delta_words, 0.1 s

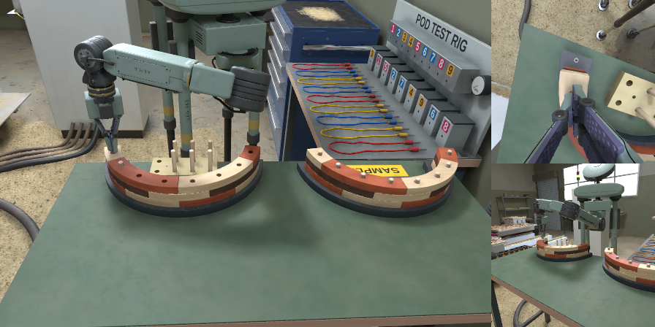R -340 543 844, -1 100 -1, 92 2 40, 0. Base. Camera 636, 2 58 82, 100 -4 0

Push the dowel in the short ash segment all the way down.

R right 2 up 4 away 1 tipright 1 open 1 B500500500
